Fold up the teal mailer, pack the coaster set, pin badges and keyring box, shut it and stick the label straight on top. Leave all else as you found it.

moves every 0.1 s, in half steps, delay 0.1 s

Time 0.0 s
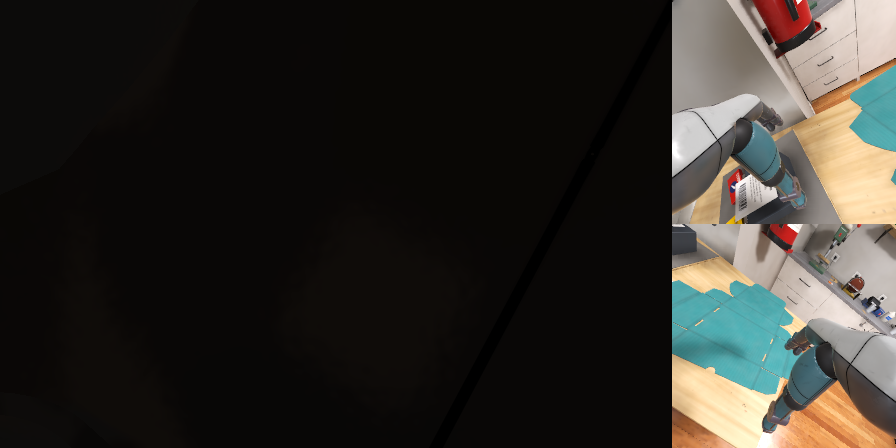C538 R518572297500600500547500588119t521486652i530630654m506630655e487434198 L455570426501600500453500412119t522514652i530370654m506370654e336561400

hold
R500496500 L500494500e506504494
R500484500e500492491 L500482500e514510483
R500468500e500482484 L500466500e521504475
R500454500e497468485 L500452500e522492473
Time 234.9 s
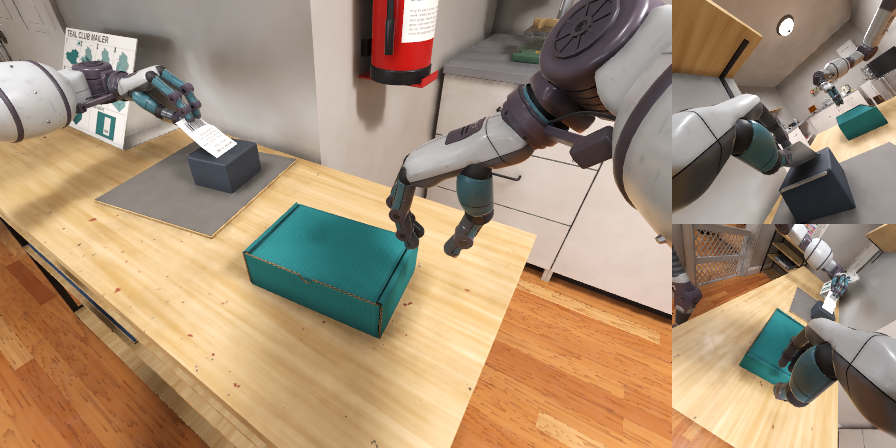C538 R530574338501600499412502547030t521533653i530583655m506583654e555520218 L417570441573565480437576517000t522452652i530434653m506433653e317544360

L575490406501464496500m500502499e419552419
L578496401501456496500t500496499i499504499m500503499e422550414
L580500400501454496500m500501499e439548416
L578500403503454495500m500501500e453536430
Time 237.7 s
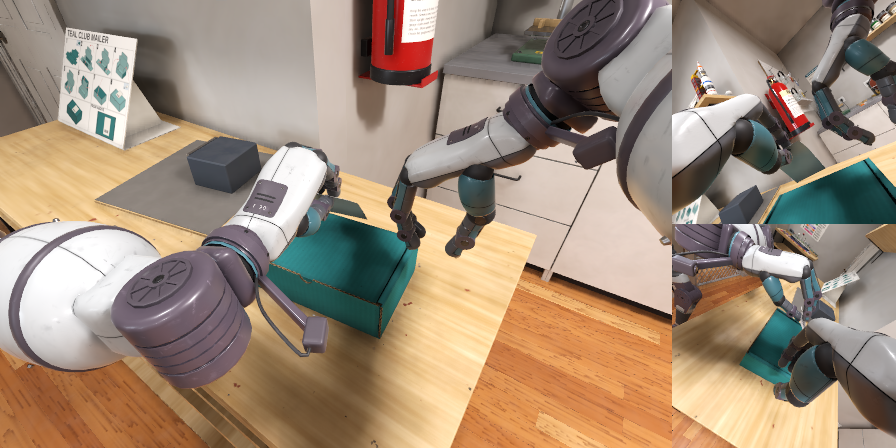C538 R530574337502600499412502547030t521533653i530583655m506583654e555520218 L495565351526559577481581445000t522452652i529435654m506434653e367575333

hold
hold
L502500501
hold
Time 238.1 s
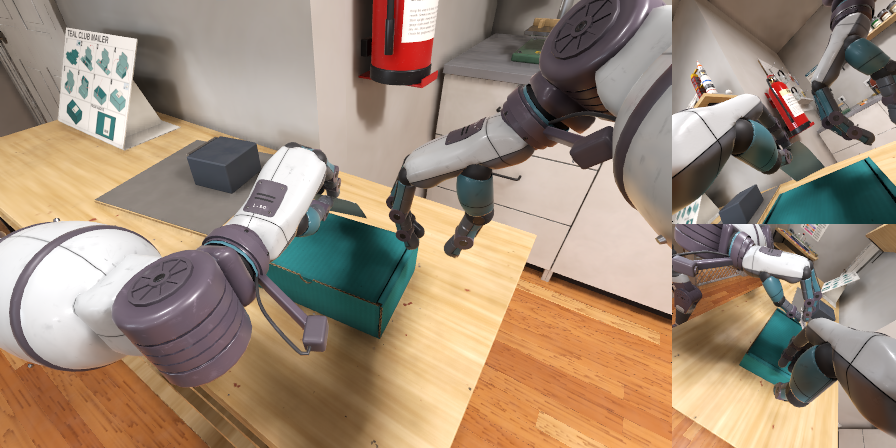C538 R530574338502600499412502547030t521533653i530583655m506583654e555520218 L495565351526559577481581444000t522452652i529435654m506434653e368575333

hold
hold
R494502508 L498510499500508500500
R488504516 L495520495502512499500
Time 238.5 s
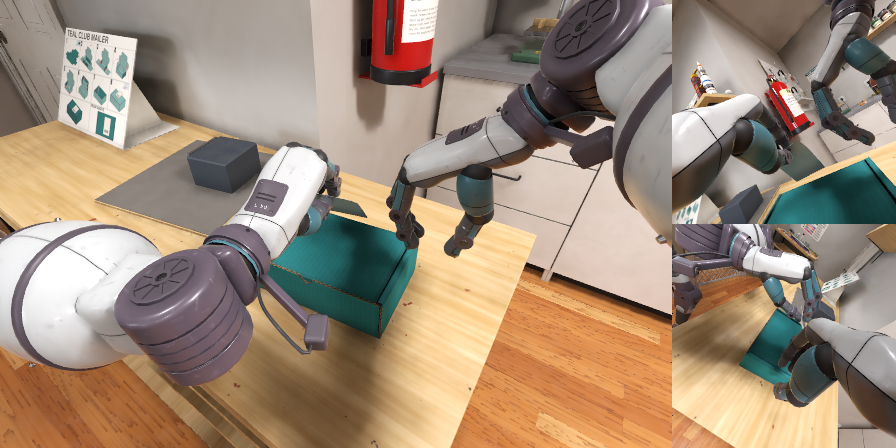C538 R530574338502600499412502547030t521533653i530583655m506583654e555520218 L496565352526559577481581444000t522452652i529435654m506434653e368575333

R478508525 L490534494501512498500
R474508532 L491540492501510498500t500495499m500504499
R472510535 L490540488
R474508532500498500500 L489536484502502499500e486506496
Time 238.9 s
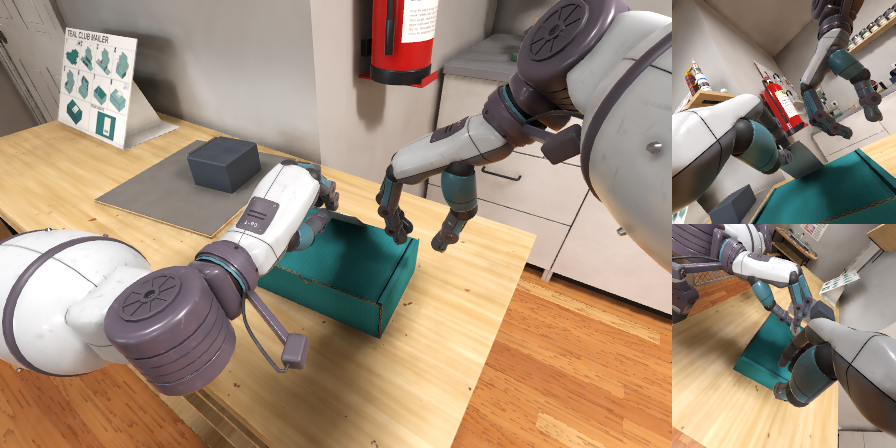C538 R526576342502600499411502546030t521533653i530583655m506583654e553523223 L494572350533558575477582447000t522452652i529435654m506434654e361575334

R479508527 L491534482
R483506519 L491532484504500499500
R491502511 L492524488
L496518493
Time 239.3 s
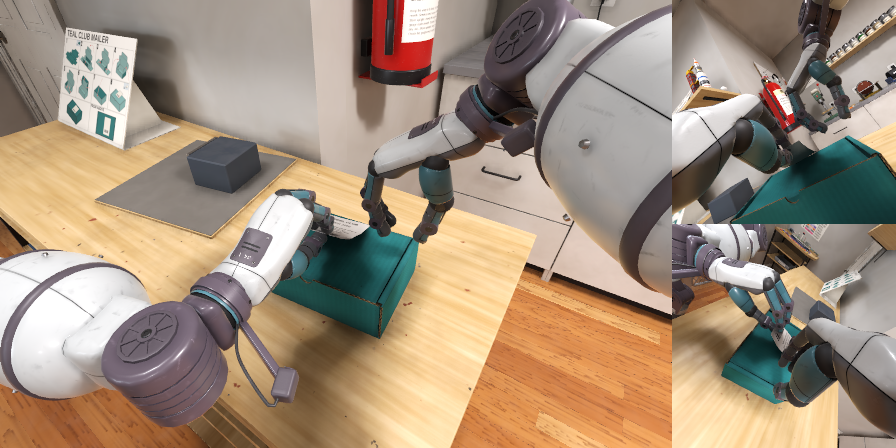C538 R522577348501600499411502546030t521533653i530583655m506583654e552525229 L493579347534556576477583449000t522452653i529435654m506435654e359577332

L499508496
L499504498
hold
hold
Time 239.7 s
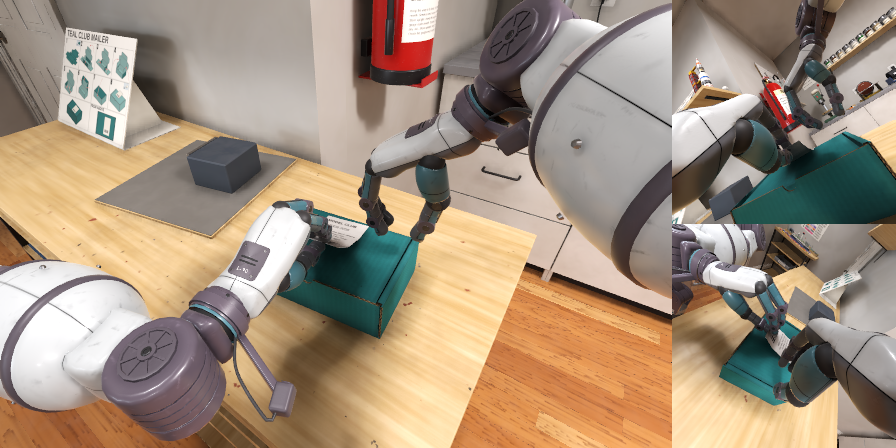C538 R521577349502600499411502546030t521533653i530583655m506583654e552526230 L492581346534556576477583449000t522452653i529435654m506435654e358578331

hold
hold
hold
L498500501
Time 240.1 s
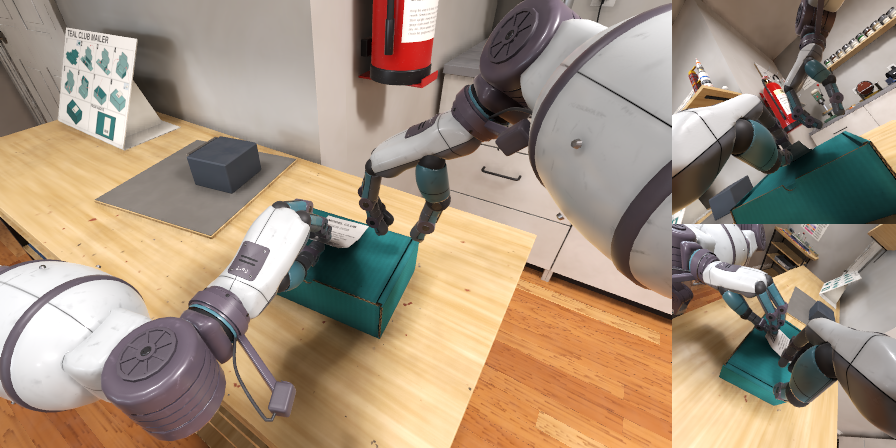C538 R521577349502600499411502546030t521533653i530583655m506583654e552526230 L492581346534556576477583449000t522452653i529435654m506435654e358578331

hold
hold
hold
R476504511 L501500498
R451506524 L501500496t501493498i500504499m500504498
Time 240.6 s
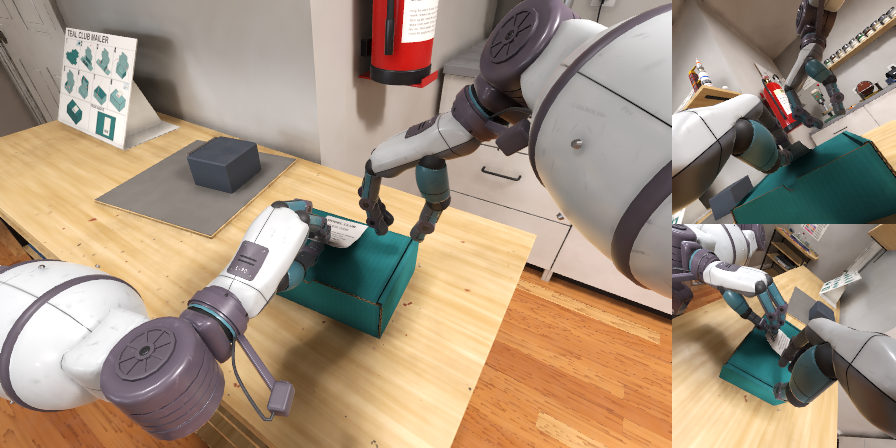C538 R521577349502600499411502546030t521533653i530583655m506583654e552526230 L492581346534556576477583449000t522452653i529435654m506435654e358578331

R420510541 L501500496
R406514550e480522555 L501500498500498500500
R418524542 L501500498
R446530528 L501500496
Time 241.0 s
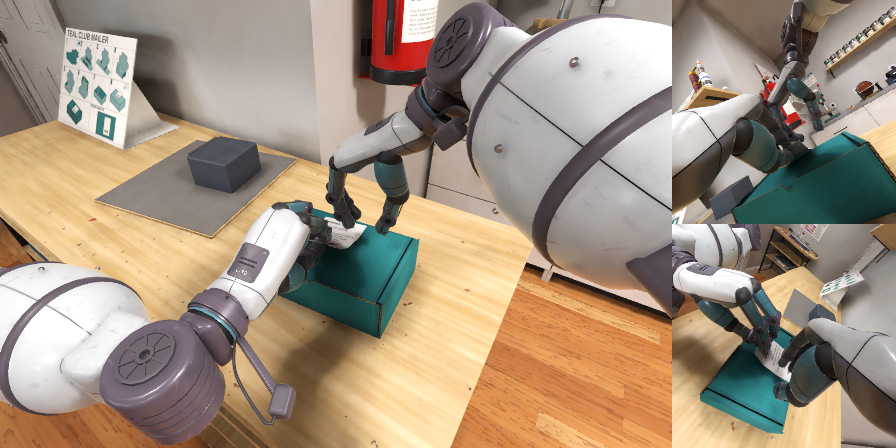C538 R507579356501600499411502546030t521533653i530583655m506583654e548530238 L492581345533556576478583449000t522452653i530435654m506436654e358578330

R473532514
R489530505
R498524501
R498520501
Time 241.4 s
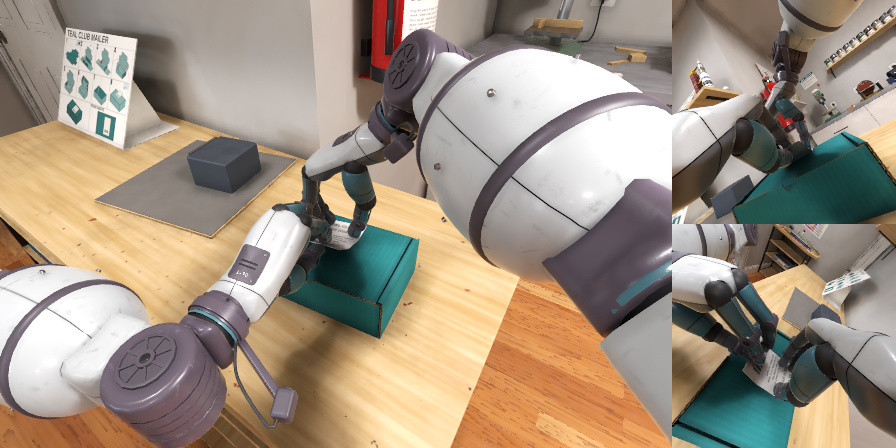C538 R499586360502600499411502546030t521533653i530583654m506583654e546534243 L492581345533556576478583449000t522452653i530435654m506436654e359578330

R499520498
R501518498i500503501 L502500499
Ri500504501
Ri500505501
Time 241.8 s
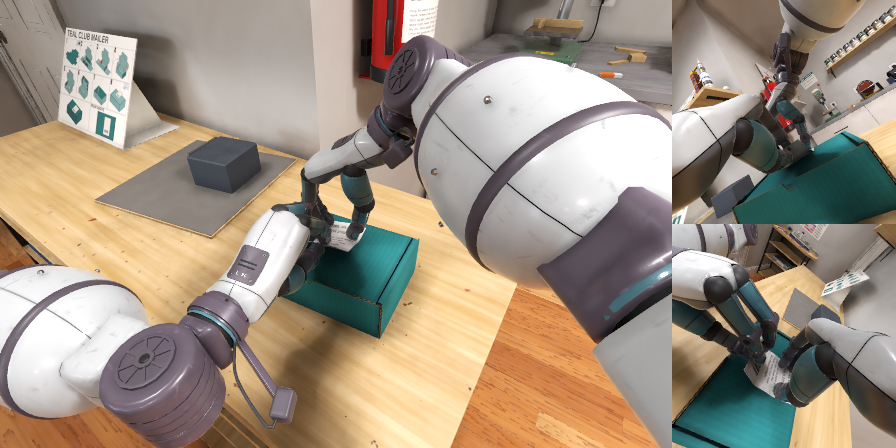C538 R499586360501600500411501546029t521532653i530580654m506583654e545534243 L492581345533556576478583449000t522452653i530435654m506436654e359578330

Ri500506502 Lt500494499i500504499m500502499
Rt501500501 L501496502498500501500t500498500i500501500m500501500
Ri500506502 L501494504496500501500t500501500i500499500m500499500
Ri500507502 L502494506
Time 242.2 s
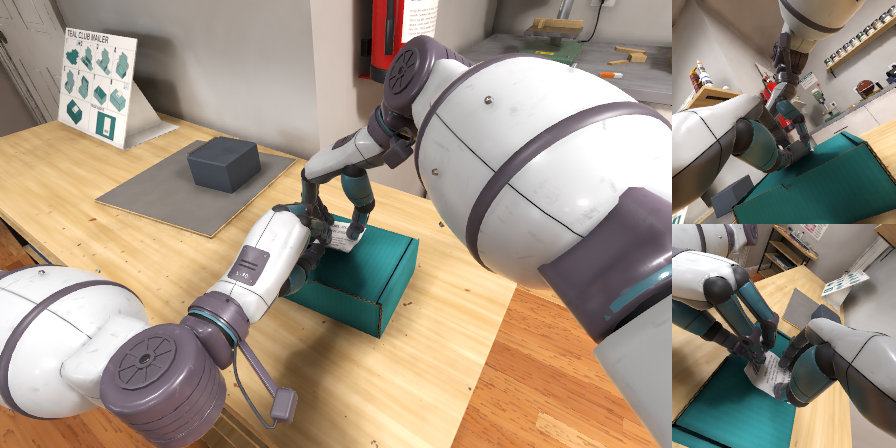C538 R499586360501600500411501546029t521533653i530581654m506583654e545534243 L492581345533556576478583448000t522453654i530435655m506436654e359578330

Ri500507502 L502494506t500500499i500498500m500499500
Ri500507502 L502492506t500500499m500498500
Ri500508502 L504492505t500501499i500496500m500496500
Rt501498500 L503494503t500505499i500492500m500491500
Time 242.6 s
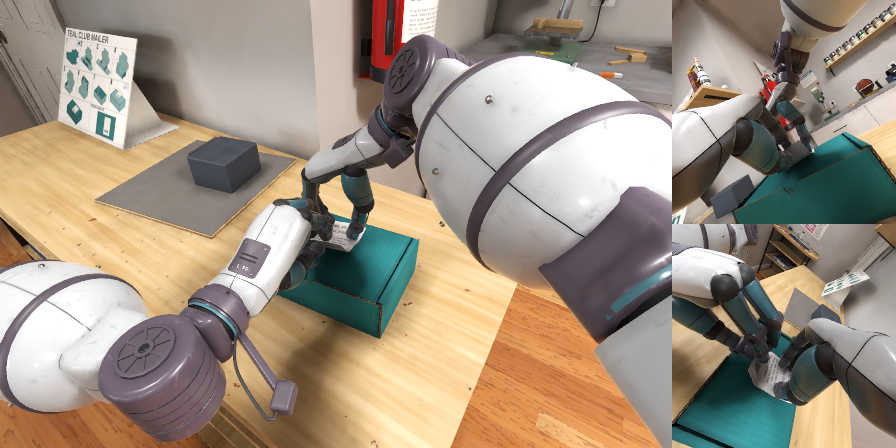C538 R499586360501600500411501546028t521534653i530581654m506583654e545534243 L492580346533557575477582447002t522456654i530433655m506435654e359578330

Lt500508499i500490500m500489501
Ri500509502 Lt500507499i500492500m500491501
Lt500504499
Ri500510502
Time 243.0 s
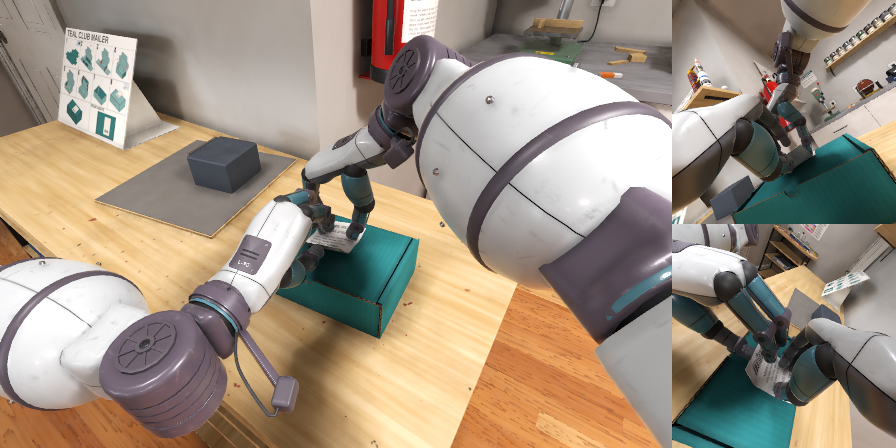C538 R499586360501600500411501546028t521534653i530581654m506583654e545534243 L492579346533557575477582447019t521465653i530425654m506425654e359578330

Rt501497501 L500500500498500501500m500499500
L498500499493500504500t500498500
Ri501511502 L496498495487500506500t500497500e500498500
L493498491483500507500t500496500
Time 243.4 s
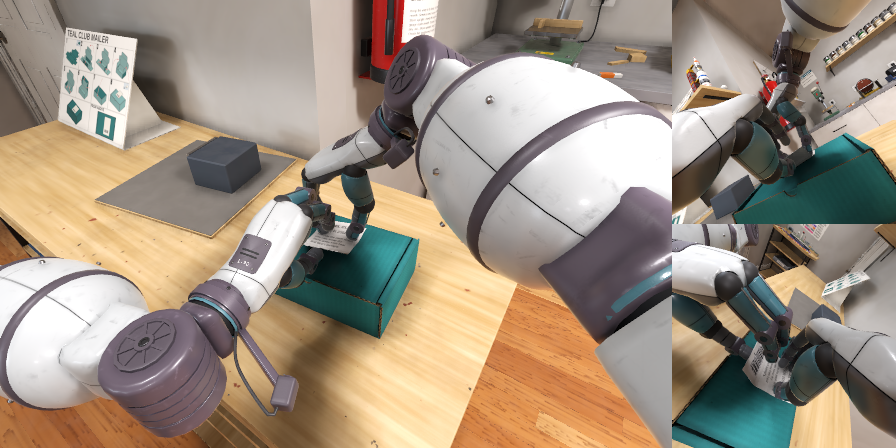C538 R499586360501600500411501546028t522534653i530582654m506583654e545534243 L492579346532559574477581446026t522468653i530422654m506422654e359578330

Rt500497500 L490498486483500507500t499496500
Ri500510502 L487496477483500507500t500495500
L484490471485500506500
Rt499500500i500503500 L479482464483500507500
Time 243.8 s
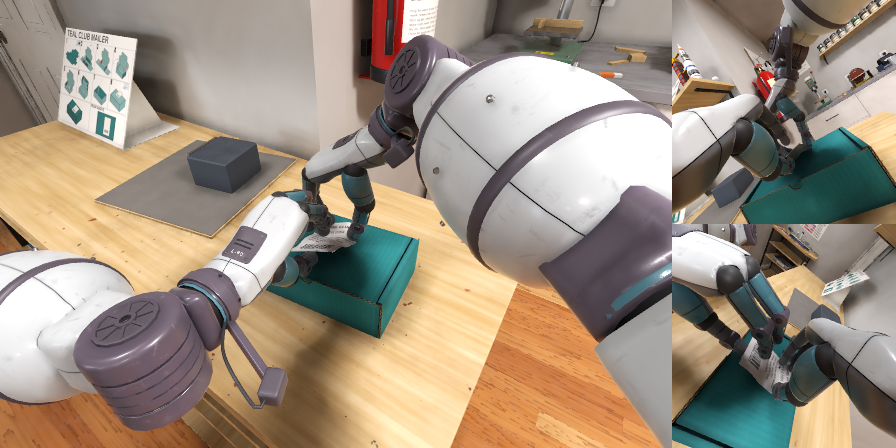C538 R499586360501600499411501546034t523531653i531588656m506583654e545534243 L490580343529568567473573437022t521464653i530422654m506422654e358579329

Rt499501500i499502500 L472472466483500507500e496504495
Rt498500500i499500500 L452458485483502507500
R502514501t499504499i499494499m500499500 L428460518488502508500
R502502501t500509498i499490498m500497499 L410472548493502504500
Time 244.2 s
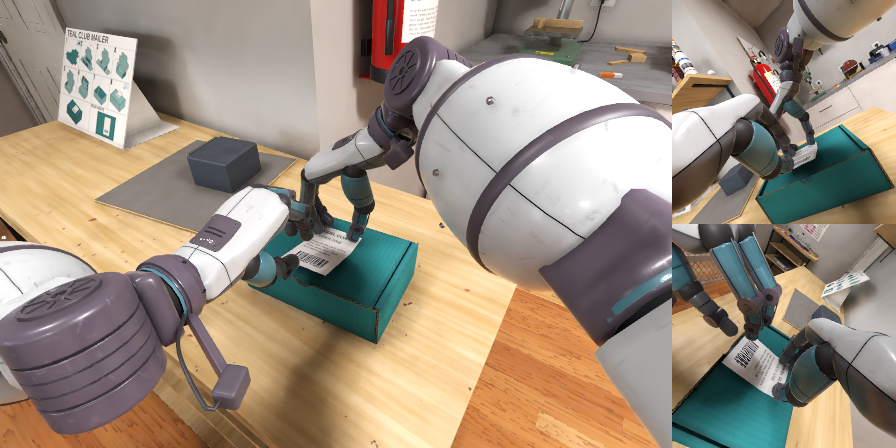C538 R499586360500600500411500546035t522531653i530589655m506583654e545534243 L483574337527576559470564430020t521462653i530422654m506422654e356579328

R502488501t500514497i499486497m500496499 L403484567497502503500e386468545
R502470499 L400488572500504500500e374454546
R495462491t499494502i500503501m500502501 L397486569500504500500e366446542
R487472475 L396488567500504500500e364440532
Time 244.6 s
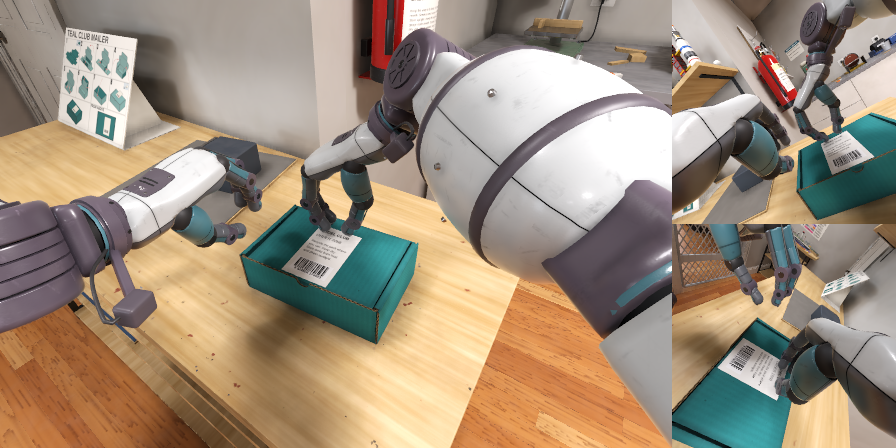C538 R499583360501600499411501546015t522543651i530577653m506580653e546533243 L464570349527579555466562429020t521462653i530422654m506422654e334573337

R482488466m500503501 L403488563500504500500
R484504467 L423490551
R489518476 L448496536500502500500
R496526487 L474500520
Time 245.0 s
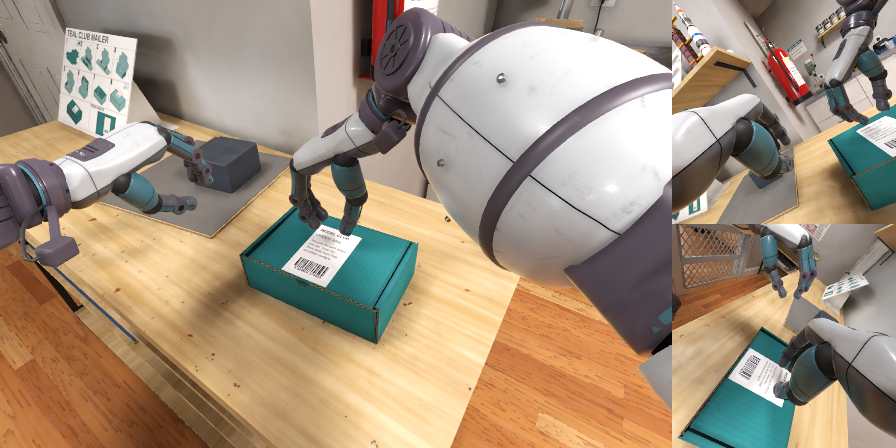C538 R496579355502600500411502546029t521534654i530583654m506583654e548532238 L446567361528579555465561430020t521462653i530422654m506422654e308561342

R501530496
R500528500
R500522500
R500518500
